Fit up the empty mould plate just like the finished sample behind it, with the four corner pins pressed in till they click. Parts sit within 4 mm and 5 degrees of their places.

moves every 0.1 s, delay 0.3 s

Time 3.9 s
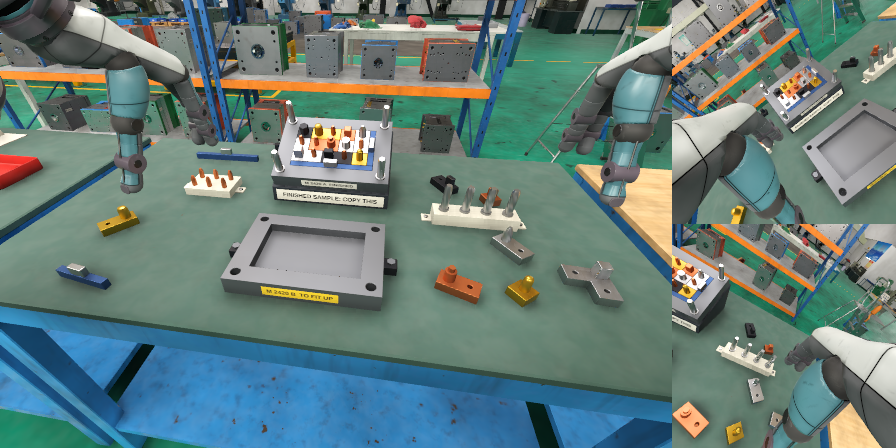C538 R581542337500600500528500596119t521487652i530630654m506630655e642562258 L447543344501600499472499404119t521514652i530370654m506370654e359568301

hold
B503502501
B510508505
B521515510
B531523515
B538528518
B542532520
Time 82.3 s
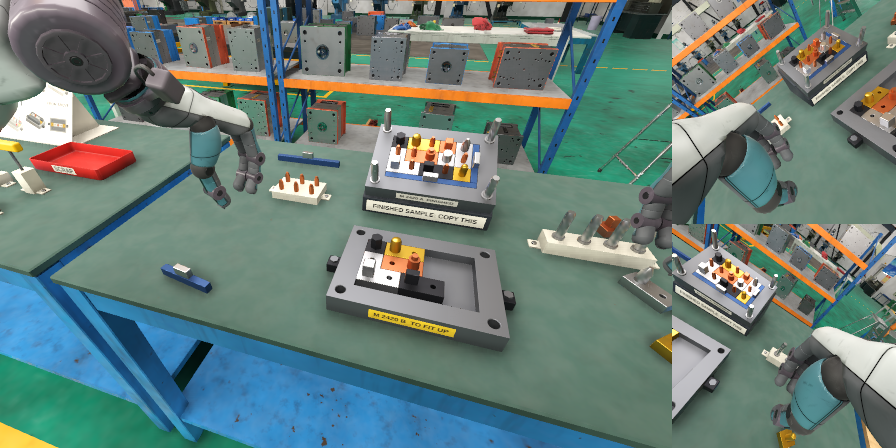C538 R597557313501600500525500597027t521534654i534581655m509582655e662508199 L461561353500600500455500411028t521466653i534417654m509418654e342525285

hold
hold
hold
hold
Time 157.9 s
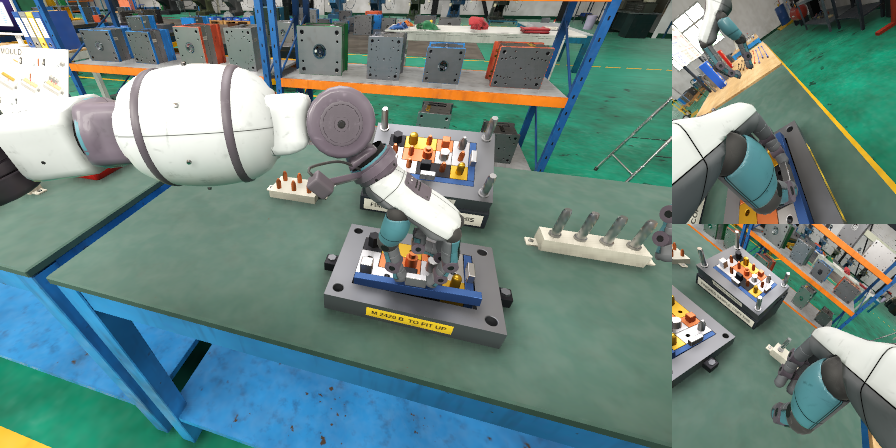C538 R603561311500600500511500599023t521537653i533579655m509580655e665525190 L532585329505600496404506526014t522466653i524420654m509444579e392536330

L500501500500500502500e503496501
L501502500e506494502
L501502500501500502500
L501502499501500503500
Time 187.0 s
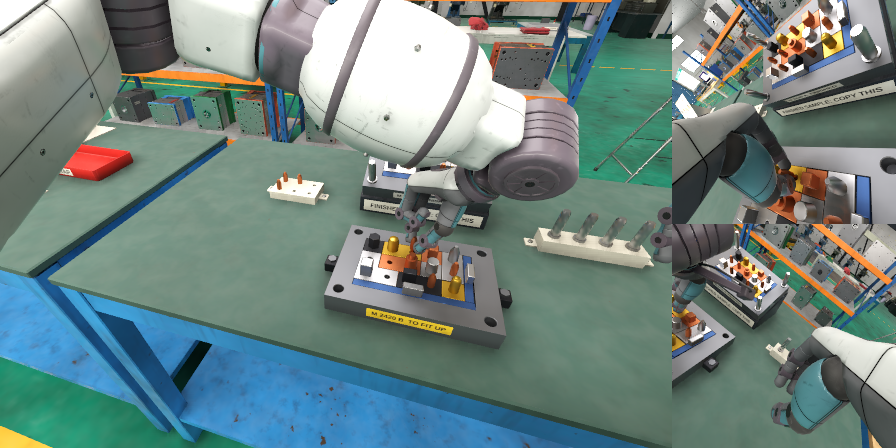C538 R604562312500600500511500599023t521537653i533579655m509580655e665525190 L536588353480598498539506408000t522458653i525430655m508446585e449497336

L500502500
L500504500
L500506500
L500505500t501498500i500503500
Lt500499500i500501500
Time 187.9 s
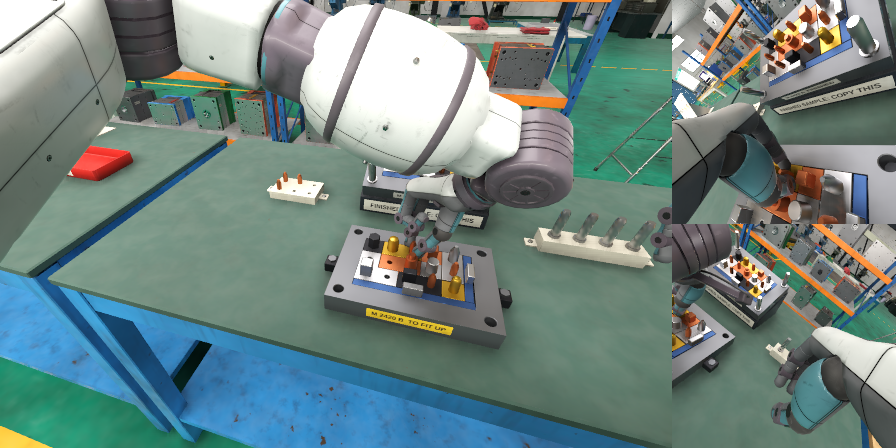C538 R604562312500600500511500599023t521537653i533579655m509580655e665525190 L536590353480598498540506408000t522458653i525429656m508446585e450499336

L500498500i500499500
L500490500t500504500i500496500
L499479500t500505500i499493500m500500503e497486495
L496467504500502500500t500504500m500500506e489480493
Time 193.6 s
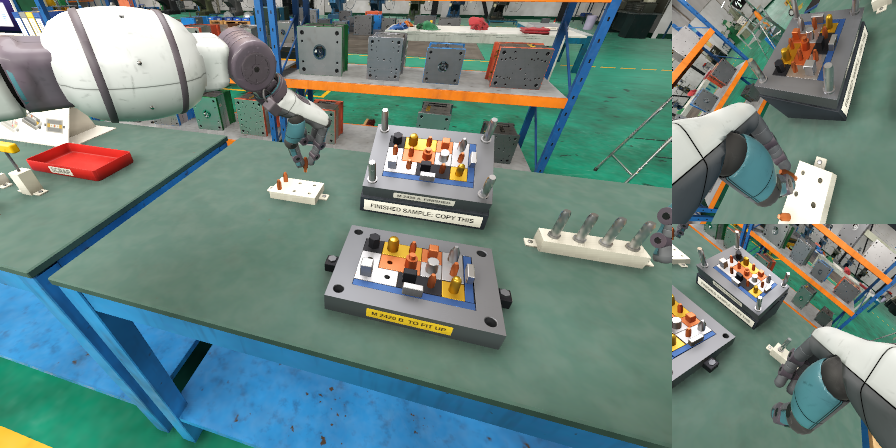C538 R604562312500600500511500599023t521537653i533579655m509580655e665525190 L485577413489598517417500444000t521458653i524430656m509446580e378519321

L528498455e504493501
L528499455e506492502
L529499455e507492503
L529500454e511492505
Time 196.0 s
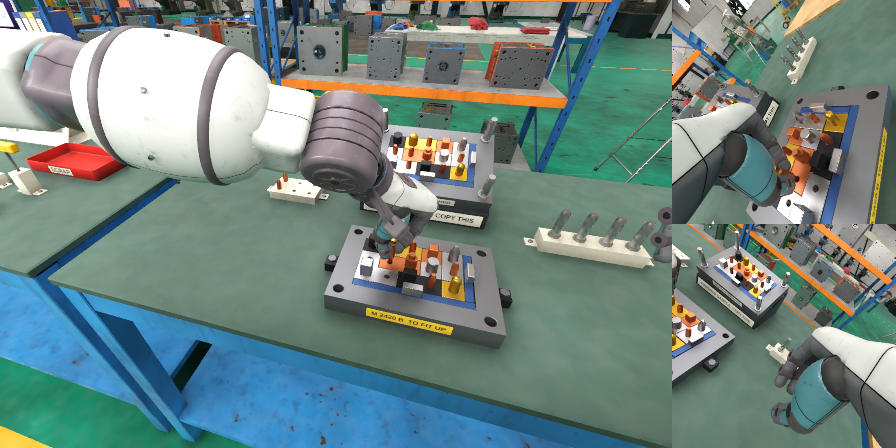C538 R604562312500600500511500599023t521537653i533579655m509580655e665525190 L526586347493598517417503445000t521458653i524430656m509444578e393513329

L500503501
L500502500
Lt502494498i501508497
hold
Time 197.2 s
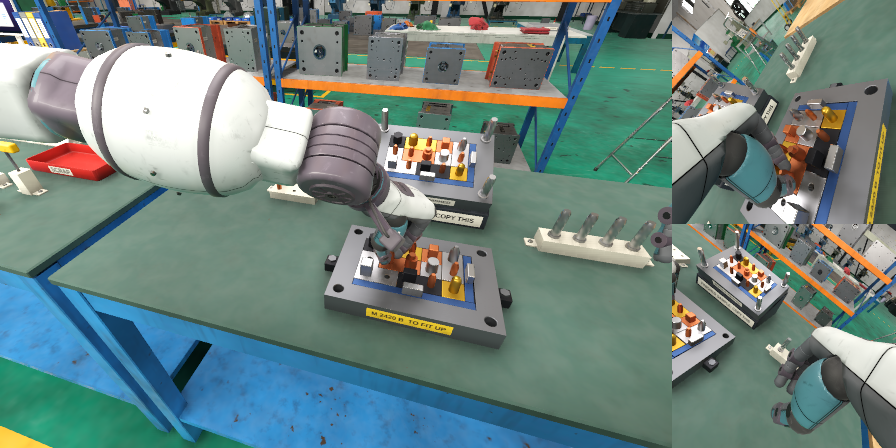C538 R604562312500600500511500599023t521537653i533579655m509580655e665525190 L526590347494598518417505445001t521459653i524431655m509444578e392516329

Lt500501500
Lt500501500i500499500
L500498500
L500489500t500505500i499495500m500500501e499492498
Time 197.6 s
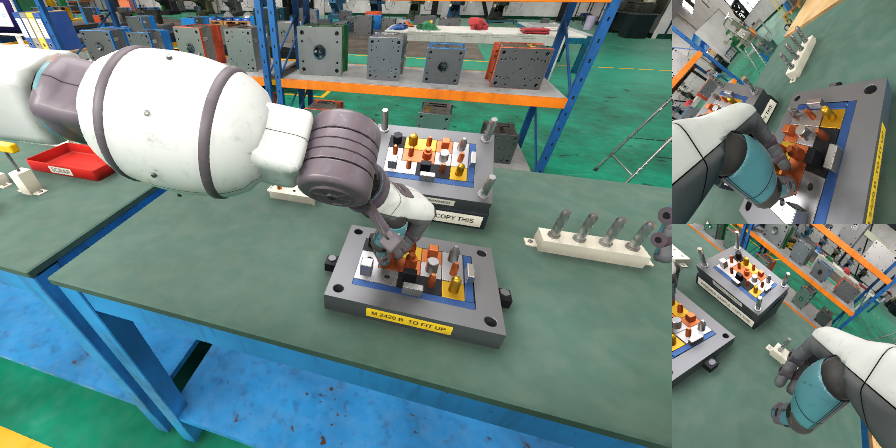C538 R604562312500600500511500599023t521537653i533579655m509580655e665525190 L526590347494598518417505445003t521460653i524430655m509444578e392516329

L498479502t500506500i499491500m500500502e495485495
L489473512500499500500t500505500m500501505
L479473525500498501500t500501500m500501507
L470482535499498501500m500504508
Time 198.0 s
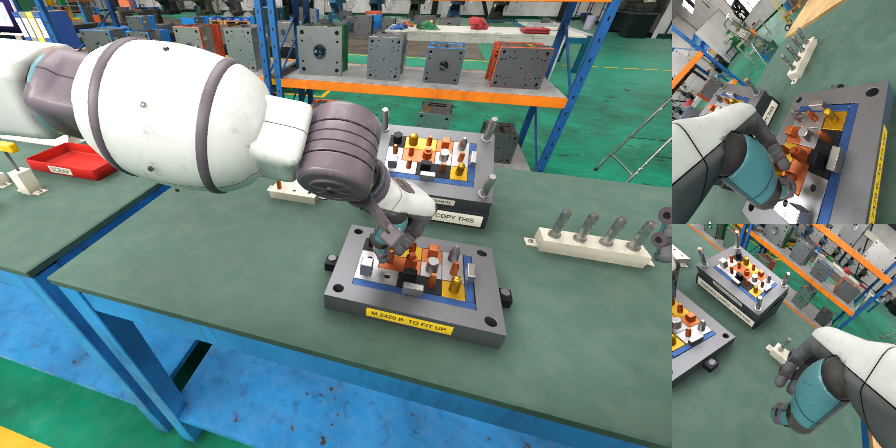C538 R603561311500600500511500599023t521537653i533579655m509580655e665525190 L526587347494598518417505445007t521463653i524427655m509444579e392515328

L466491540499497501500t500498500m500501508e473501485
L465497542500497501500m500500506e476503486
L465499542500497501500m500498504e478504487
L465501541500497501500m500499503e482506489
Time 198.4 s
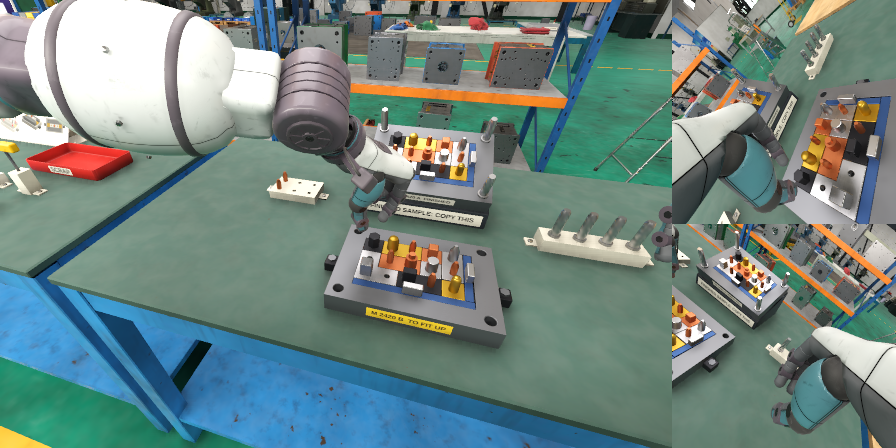C538 R604561311500600500511500599023t521537653i533579655m509580655e665525190 L516578358492598517418504442011t521465653i523420655m509447587e385511324

L464500542500496501500e484506490
L464500542500496501500e486506491
L465500542500497501500e489506493
L465500542500497501500e491504494
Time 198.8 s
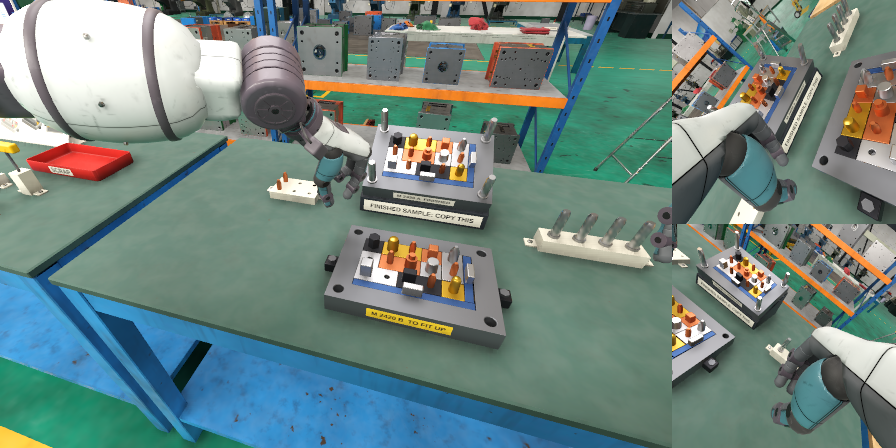C538 R604562312500600500511500599023t521537653i533579655m509580655e665525190 L500578377490598516421502439011t521464653i523420655m509445592e375513318

L464500542500497501500e492505495
L464501541500497501500e495505497
L465502541500496501500e498503499
L467508539e499504500
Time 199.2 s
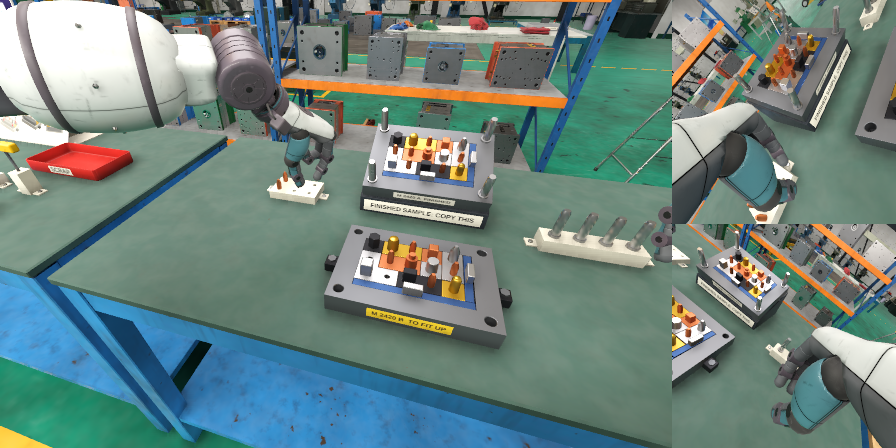C538 R604561311500600500511500599023t521537653i533579655m509580655e665525190 L485577395488598515424501435011t521464653i523420655m509445593e370515315

L471514535501497501500
L480519523
L491518511
L497511503
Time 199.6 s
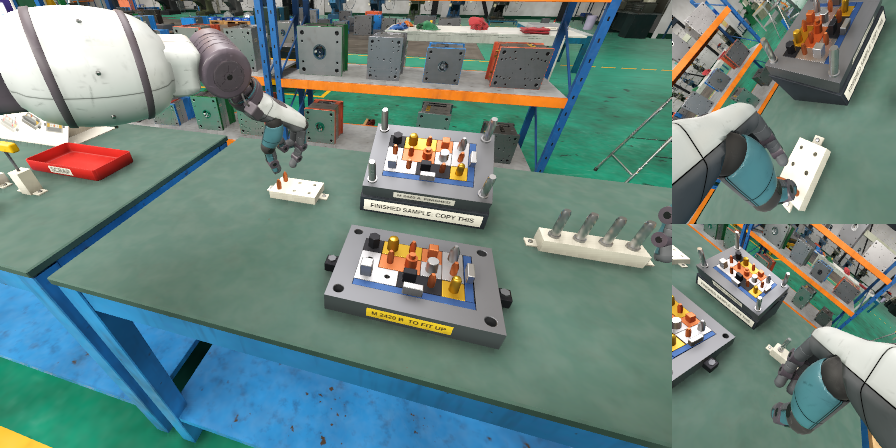C538 R604561311500600500511500599023t521537653i533579655m509580655e665525190 L470580412487598513427499432011t521464653i523420655m509445593e369517314

hold
L501499500500500500500
hold
hold
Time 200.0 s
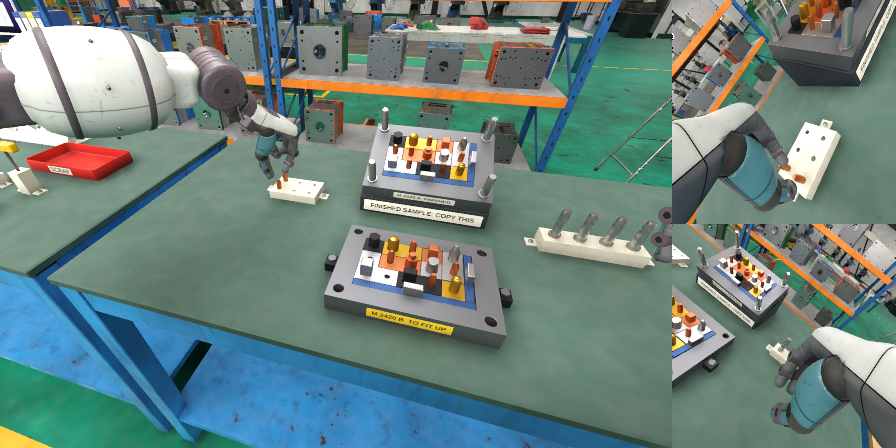C538 R604561311500600500511500599023t521537653i533579655m509580655e665525190 L466586417486598514428499431011t521464653i523420655m509445593e369521315

L500506500
L499512499
L499516499
L499516500t500499500i500503499
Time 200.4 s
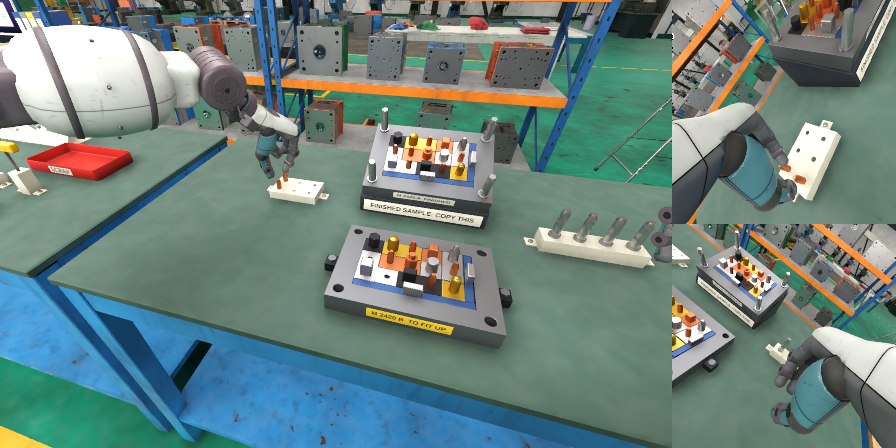C538 R604561311500600500511500599023t521537653i533579655m509580655e665525190 L466586417486598514428499431011t521464653i523420655m509445593e370520315

L500514500t500496500i500507499
L500509500i500506500e501500502
L500504500t500496500
Lt500496500i500504500
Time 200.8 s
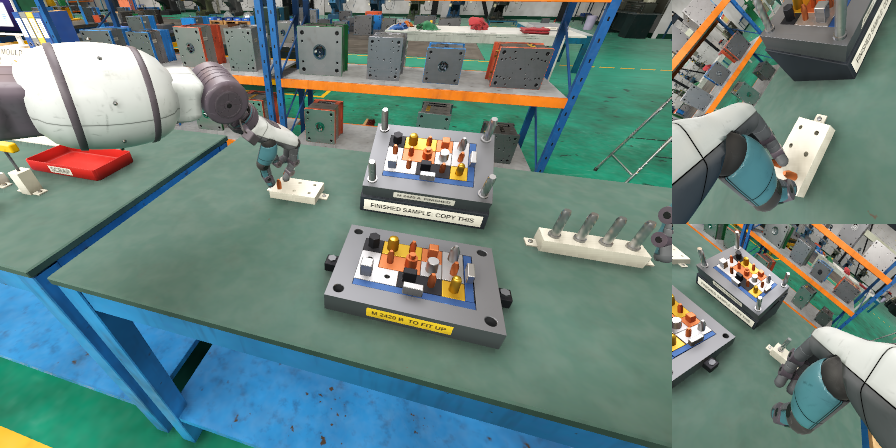C538 R604561311500600500511500599023t521537653i533579655m509580655e665525190 L466593417486598514428499431010t521464653i523421655m509445593e369523315

Li501505500
Lt500496500i501506500
Lt500499500i500501500
Lt500496499i500504498m500500498
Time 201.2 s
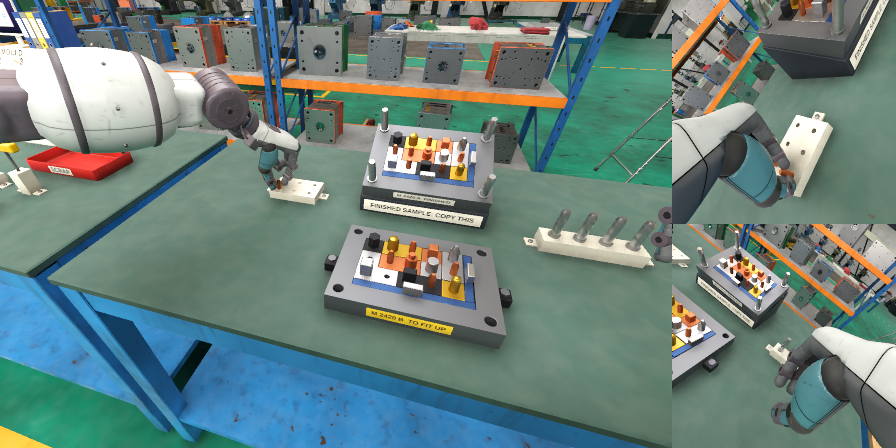C538 R604561311500600500511500599023t521537653i533579655m509580655e665525190 L466594417486598514428499431002t521459653i524427655m509445593e370523316

Lt501493498i501506497m500501496
hold
Lt501493498i501507498m500500496
L500499500m500500496
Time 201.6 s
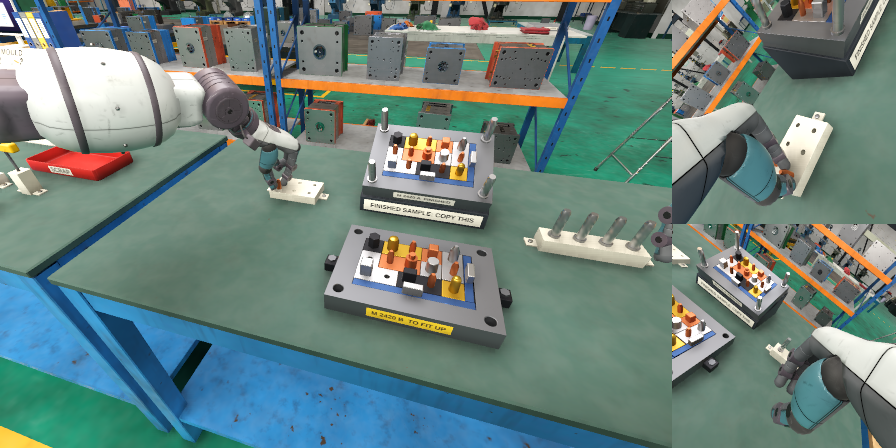C538 R604561311500600500511500599023t521537653i533579655m509580655e665525190 L466594417486598514428499431000t521458653i524429655m509445592e370523316

L500493500m500500496
L501485499i501508498m500500496
L503476496
L507471491m500500496
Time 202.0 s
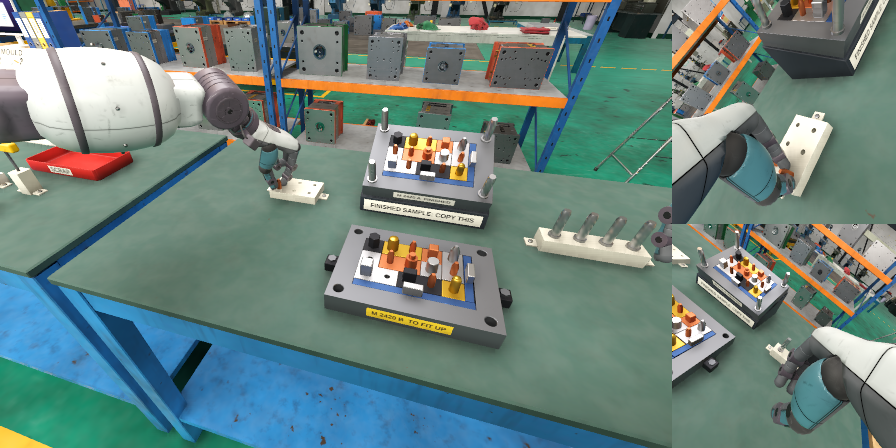C538 R604561311500600500511500599023t521537653i533579655m509580655e665525190 L465594417486598514428499431000t521457653i524429655m509446587e370523316

L515470480e498487496
L523474469m500500496e499484496
L529481462
L530489459
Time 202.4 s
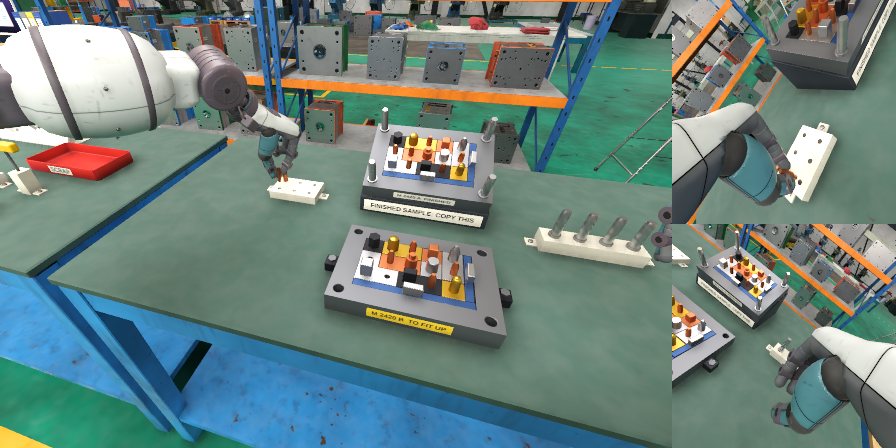C538 R604561311500600500511500599023t521537653i533579655m509580655e665525190 L468583414486598514428500431000t521457653i524430655m509446582e369521315

L531494458m500499499
L531498458e506492503
L531499458e510489505
L531499458
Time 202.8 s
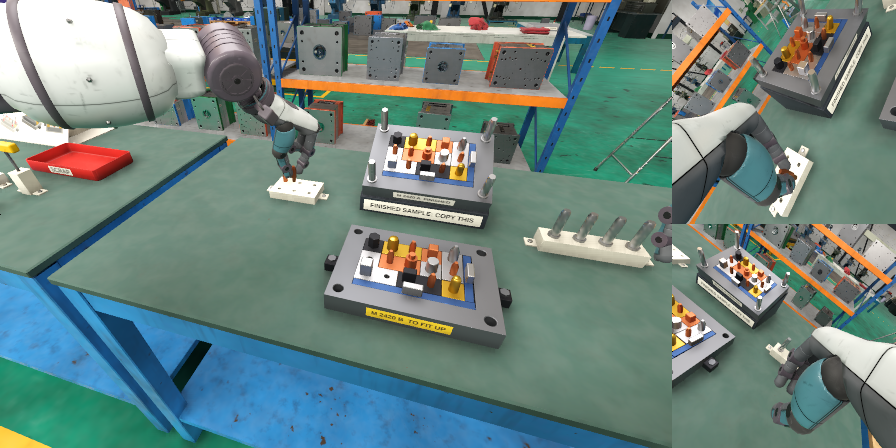C538 R604561311500600500511500599023t521537653i533579655m509580655e665525190 L480576397486598514428500431000t521457653i524430655m509446579e368516313

L531501458
L531501458
L531500458e518490510
L531500458e522487511
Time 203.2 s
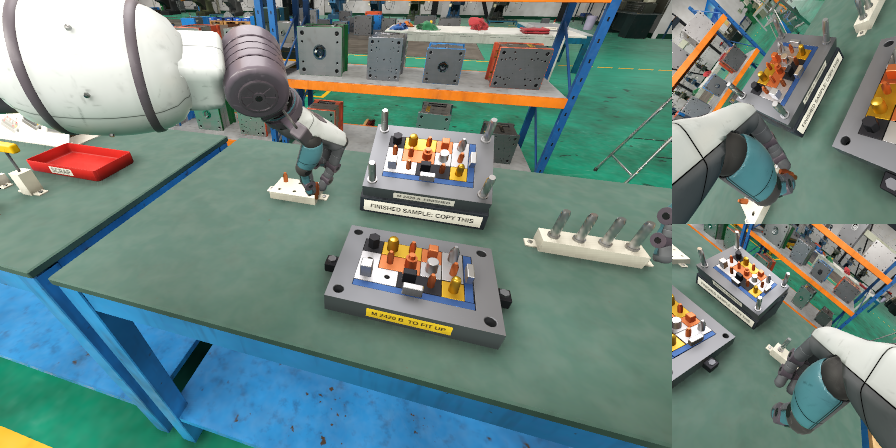C538 R604562312500600500511500599023t521537653i533579655m509580655e665525190 L493576379486598514428500431000t521457653i524430655m509445579e372513315

L531500458e524488512
L531499458
L531500458
L530502459e532489514
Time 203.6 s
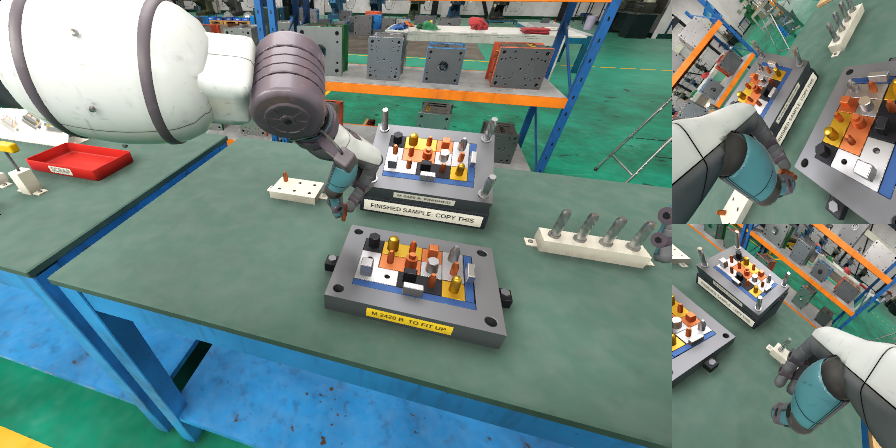C538 R604561312500600500511500599023t521537653i533579655m509580655e665525190 L507576361486598514428500431000t521457653i524430655m509445579e379509319

L525512467
L518520476
L509524487
L502520497
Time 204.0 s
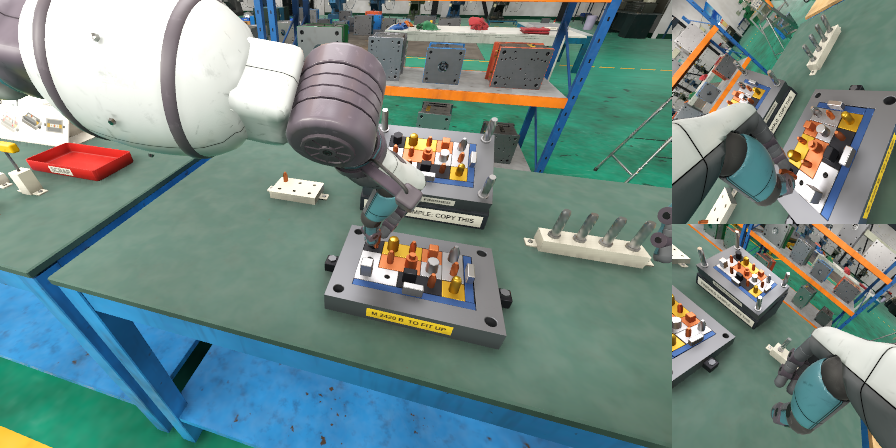C538 R604562312500600500511500599023t521537653i533579655m509580655e665525190 L520577343486598514428500431000t521457653i524430655m509445579e391505325

L499512500
hold
hold
hold
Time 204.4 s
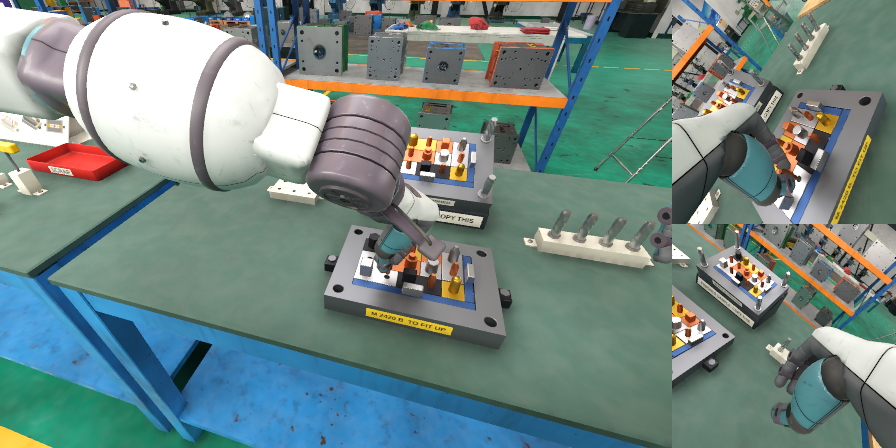C538 R604562312500600500511500599023t521537653i533579655m509580655e665525190 L523586338486598514428500431000t521457653i524430655m509445579e398508330

L500501500501500499500
L500502500
L500502500501500498500
L500502500501500498500
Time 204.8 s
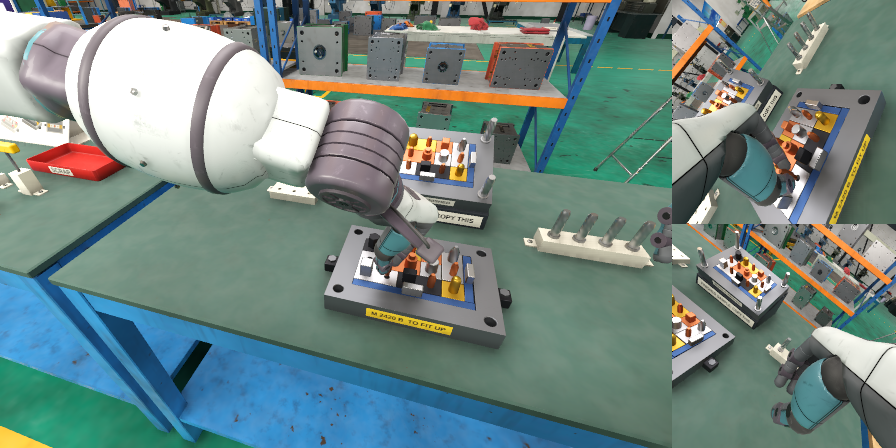C538 R604562312500600500511500599023t521537653i533579655m509580655e665525190 L523586338486598514428500431000t521457653i524430655m509445579e398509330

L500502500
L500503500e499499500
L500503500e500499500
L500503500
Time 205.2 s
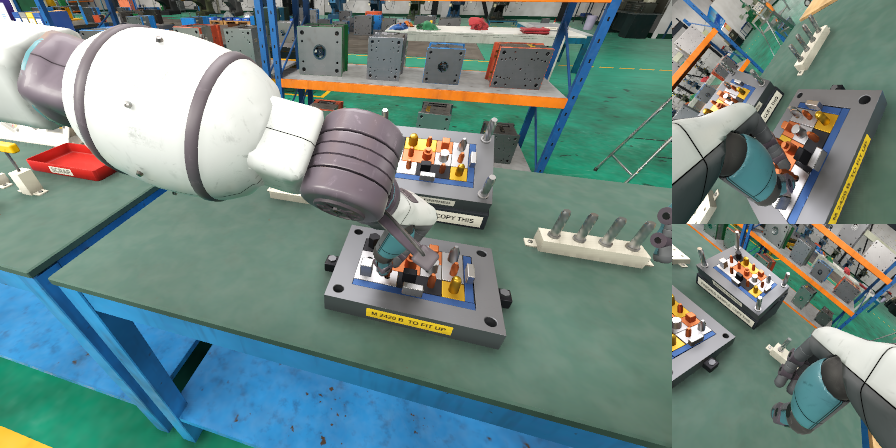C538 R604562312500600500511500599023t521537653i533579655m509580655e665525190 L523587338489598516428503431000t521457653i524430655m509445579e397510330

hold
hold
hold
L500502500
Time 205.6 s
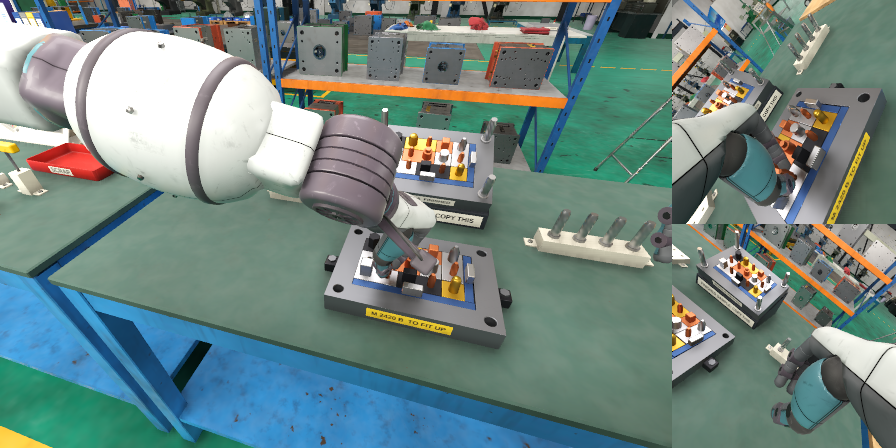C538 R604562312500600500511500599023t521537653i533579655m509580655e665525190 L523588338489598516428503431000t521457653i524430655m509445579e397511330

L500504500
L500506500
L500505500t502495499i501505498
Lt500498500i500502500
L500500500t500501500i500499500
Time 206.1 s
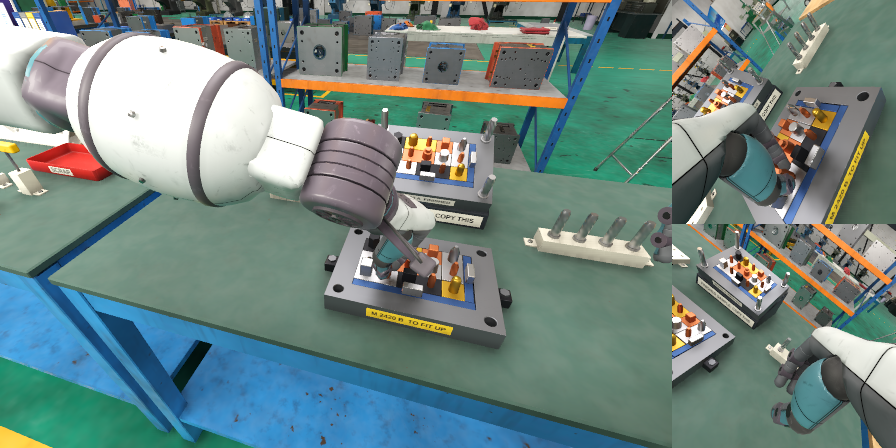C538 R604562312500600500511500599023t521537653i533579655m509580655e665525190 L523589338489598516428503431000t521457653i524430655m509445579e397511330

hold
Lt500501500i500499500
Lt500501500i500499500
L500498500
L500490500t500504500i499496500
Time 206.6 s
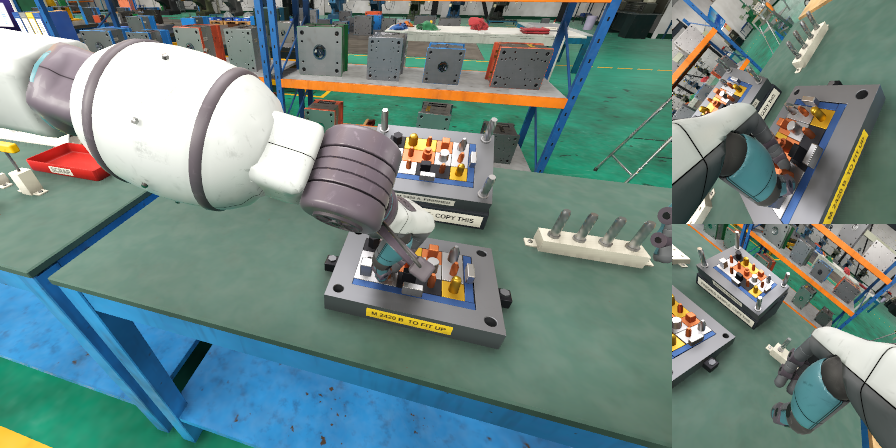C538 R604562312500600500511500599023t521537653i533579655m509580655e665525190 L523590338489598516428503431001t521459653i524428655m509445579e397512330

L499481501t500506500i499492500m500501506e496489496
L495473509500496500500m500501505e494482493
L489471518500491500500t500502500m500501510e493484492
L482480530500485500500e489492493
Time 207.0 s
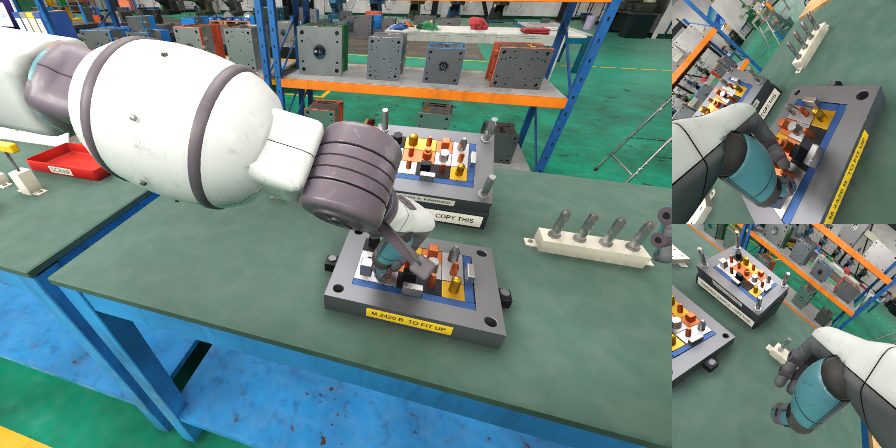C538 R604562312500600500511500599023t521537653i533579655m509580655e665525190 L523589338489598516428503431004t521460653i524427655m509445579e397511330

L476491540500481500500m500499505e491496494
L473499544500479501500m500500503
L473500544500479501500m500500503
L474500544500479501500e499502500
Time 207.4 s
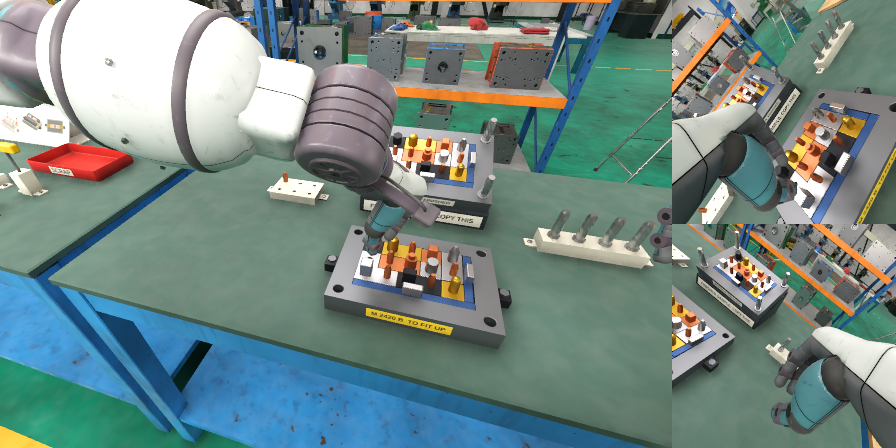C538 R604562312500600500511500599023t521537653i533579655m509580655e665525190 L519578346488598514437503422011t521465653i523420655m509446588e393506327

L473500545500479501500e501499500
L473501545500479501500e503499501
L473501544500479501500
L473501544500478501500
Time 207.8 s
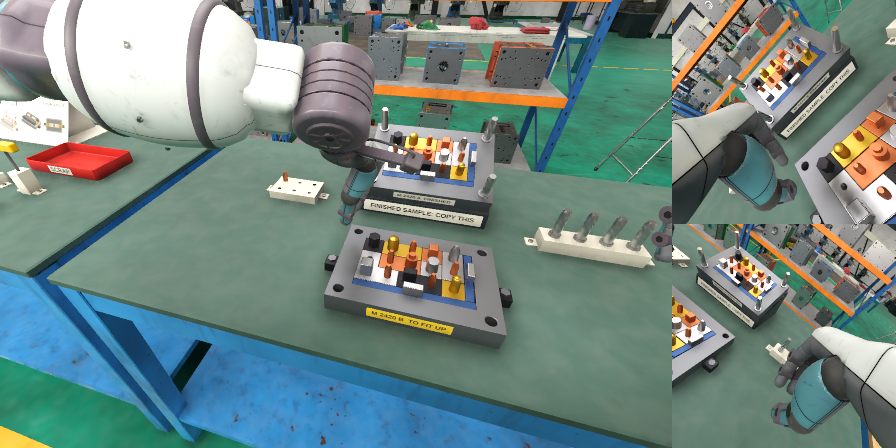C538 R604561311500600500511500599023t521537653i533579655m509580655e665525190 L507577364483598509464502407011t521464653i523420655m509446592e391506326

L473501545500478501500e509502505
L473500545501479501500e510500505
L473499545501479501500e512501506
L473501544500479501500e514502507
